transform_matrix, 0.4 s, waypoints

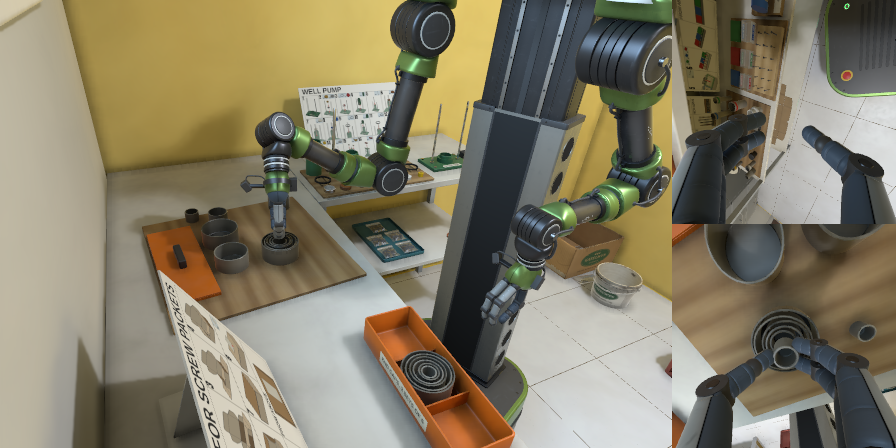R 465 -303 894, 0 0 -100, -59 -81 0, 18, tips 0 -18 145, 12 17 146, -12 17 146. L 218 183 779, 44 -11 -89, -86 22 -46, 40, tips 0 29 145, 12 -28 147, -12 -28 147. Base. Camera 1026 439 1450, -62 -60 -51, -71 70 4
right matrix: 0.806 -0.592 -0.001 0.465 -0.592 -0.806 0.001 -0.303 -0.002 0.000 -1.000 0.894; gripper: 0.018; thumb: 0.000 -0.018 0.145; index: 0.012 0.017 0.146; middle: -0.012 0.017 0.146
left matrix: -0.251 -0.862 0.441 0.218 -0.968 0.223 -0.115 0.183 0.001 -0.455 -0.890 0.779; gripper: 0.040; thumb: 0.000 0.029 0.145; index: 0.012 -0.028 0.147; middle: -0.012 -0.028 0.147
base: 0.000 0.000 0.000

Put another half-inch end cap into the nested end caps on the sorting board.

right matrix: 0.806 -0.592 0.004 0.466 -0.592 -0.806 -0.005 -0.302 0.006 0.001 -1.000 0.876; gripper: 0.002; thumb: 0.000 0.006 0.134; index: 0.012 -0.002 0.138; middle: -0.012 -0.003 0.138
left matrix: -0.251 -0.861 0.442 0.218 -0.968 0.223 -0.116 0.183 0.001 -0.457 -0.890 0.779; gripper: 0.039
